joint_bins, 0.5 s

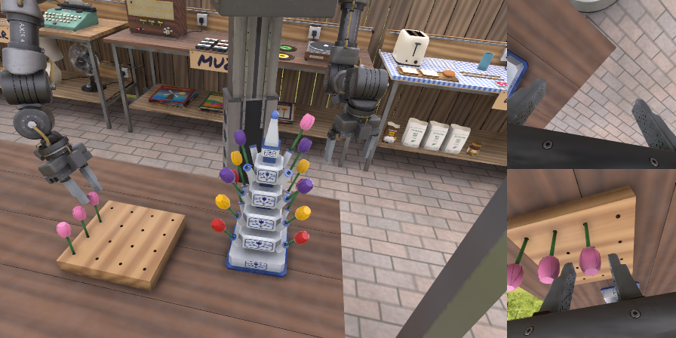R joints 56 71 -122 74 -6 24 42, 365 -563 138, 24 38 -89, -87 48 -3, 43. L joints 10 -3 -20 104 0 -114 20, 440 125 223, 0 0 -100, 0 100 0, 110. Torso joints 933. Camera 1062 -361 691, -76 26 -59, 27 96 7

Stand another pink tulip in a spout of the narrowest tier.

119 121 130 118 134 132 131 50 128 128 128 128 128 128 128 255 128
